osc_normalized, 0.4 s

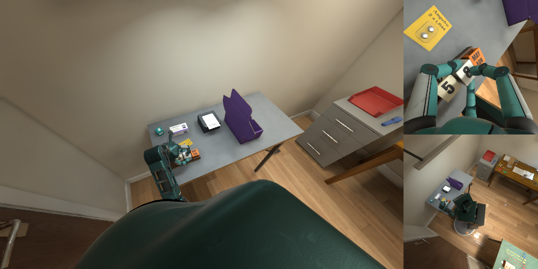R 384 -234 869, -24 -64 -73, -94 -2 34, 26, tips 0 -28 153, 6 3 144, -26 15 152. Base. Head -44 54. Camera 83 -51 1518, 42 -41 -81, -69 -72 0

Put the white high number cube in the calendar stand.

[-0.003, 0.002, -0.019, -0.028, 0.029, 0.014, 0.85, 0.000, 0.000, 0.000, 0.000, 0.000, 0.000, 0.000, 0.000, 0.000, 0.000, 0.000, 0.000, 0.000, 0.000]
